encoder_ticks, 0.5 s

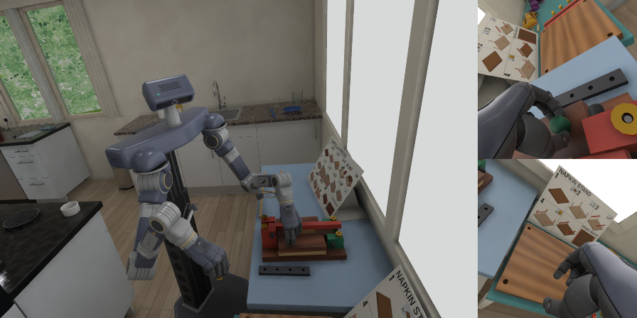R joints 73 45 -41 115 55 -105 -6, 414 -359 242, 0 0 -100, 99 17 0, 18, tips 15 24 125, 16 69 125, 7 44 74, -10 40 66, -22 39 59. L joints 10 32 -37 88 35 -79 -23, 506 6 93, 0 1 -100, -57 82 1, 21, tips 17 -34 124, 24 -69 125, 5 -70 125, -10 -41 64, -21 -39 58. Torso joints 658. Base. Camera 820 -789 887, -48 76 -43, 87 47 -13
2879,2563,1581,3358,2669,855,1975,18,15,24,125,16,69,125,7,44,74,-10,40,66,-22,39,59,2163,2414,1631,3047,2442,1146,1783,21,17,-34,124,24,-69,125,5,-70,125,-10,-41,64,-21,-39,58,658,0,0,2048

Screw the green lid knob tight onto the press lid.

2879,2563,1581,3356,2668,856,1974,18,15,23,125,16,69,125,7,44,74,-10,40,66,-21,39,59,2089,2667,1606,2644,2824,930,1052,16,17,-36,123,24,-66,125,6,-69,124,-10,-40,63,-21,-40,57,658,0,0,2048
